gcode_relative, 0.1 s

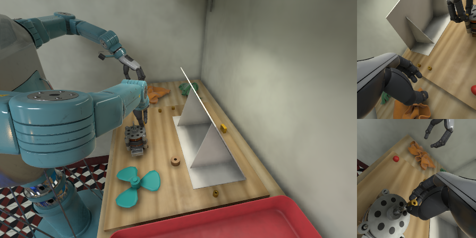R 451 34 113, 0 -1 -100, 19 98 -1, 9, tips 15 34 124, 24 59 125, 6 58 125. L 427 312 167, 0 0 -100, -92 39 0, 32, tips 15 -23 124, 24 -71 125, 6 -70 125. Base. Camera 482 -544 547, 16 79 -60, 98 -20 1

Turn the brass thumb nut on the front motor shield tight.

T1 G91 G1 X0.0 Y0.0 Z0.0 A-0.4 B-0.2 C-7.6 S0.0
T2 G91 G1 X0.0 Y0.0 Z0.0 A0.0 B0.0 C0.0 S32.3
